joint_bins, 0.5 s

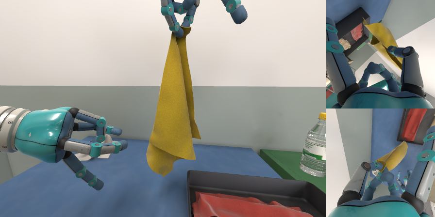R joints 110 26 -59 96 81 -111 -48, 430 -1 416, 51 -10 -86, -62 65 -44, 0, tips 0 -3 119, 98 0 106, 0 9 124, 17 0 79. L joints 71 77 -99 141 -41 -26 24, 378 116 214, 51 -81 -28, 85 53 1, 46, tips 0 29 123, 98 0 107, 0 -30 123, 17 0 79. Torso joints 467. Base. Head 6 12. Camera 169 9 315, 97 10 -20, 10 -99 0

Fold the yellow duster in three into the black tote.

131 129 124 127 131 131 131 1 128 128 128 128 128 128 128 128 128 128 128 128 125 126 130 128 125 126 130 85 128 124 128 128 128 128 128 128 128 128 128 128 128 128 128 128 128 128
